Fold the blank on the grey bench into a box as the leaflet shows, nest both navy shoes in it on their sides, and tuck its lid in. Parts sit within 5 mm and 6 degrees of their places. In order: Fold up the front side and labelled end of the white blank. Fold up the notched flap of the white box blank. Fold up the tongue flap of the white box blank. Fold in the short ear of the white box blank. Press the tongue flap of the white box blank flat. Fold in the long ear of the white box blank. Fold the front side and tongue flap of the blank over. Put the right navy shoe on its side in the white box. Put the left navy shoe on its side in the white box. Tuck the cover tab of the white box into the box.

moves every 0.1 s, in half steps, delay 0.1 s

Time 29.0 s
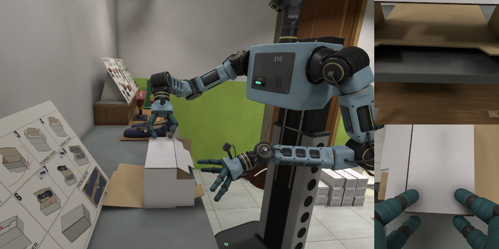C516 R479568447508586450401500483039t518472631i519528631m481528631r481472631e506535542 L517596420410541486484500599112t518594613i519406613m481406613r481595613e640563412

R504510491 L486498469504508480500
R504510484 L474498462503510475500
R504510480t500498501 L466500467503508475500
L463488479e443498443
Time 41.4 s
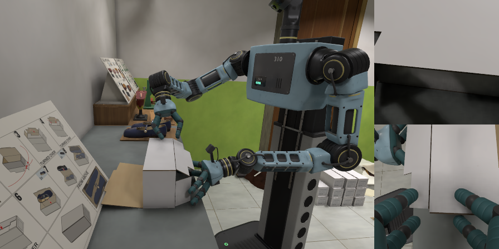C516 R486566444523584451403519488041t519472632i519528631m481528631r481472631e506536538 L497591407405523477477500597112t518594613i519406613m481406613r481595613e625568420

Ri500516501 L485502528499512504500
L485502526499512504500
L486500525499510502500
L487500523500510500500
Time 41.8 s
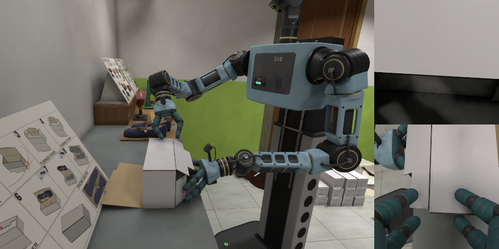C516 R486566444523584451403519488040t519472632i519528631m481528631r481472631e506536538 L495591411404521484483500599112t518594613i519406613m481406613r481595613e623568418

Ri500516502 L486500518500508500500
L488502515500508500500
L489500511
hold
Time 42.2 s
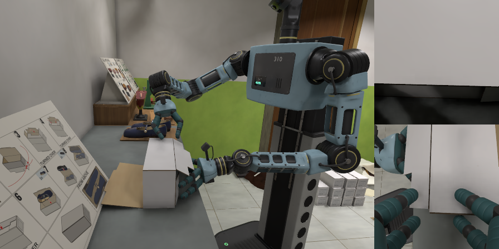C516 R486566444523584451403519488041t519472632i519528631m481528631r481472631e506536538 L493591414403521488488501599112t518594613i519406613m481406613r481595613e622568416

hold
hold
hold
R502516501501502513500 L501500498
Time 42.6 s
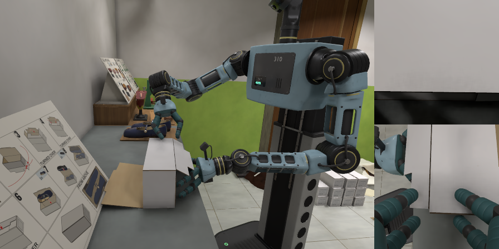C516 R486566444523584451403519488041t519472632i519528631m481528631r481472631e506536538 L492591415403521489489500599112t518594613i519406613m481406613r481595613e621568416

R504520501500504528500 L503500497
R506524502499504540500 L513500494
R506526502499502547500i500516502 L520500493500502500500
R504526501499502547500 L518500492
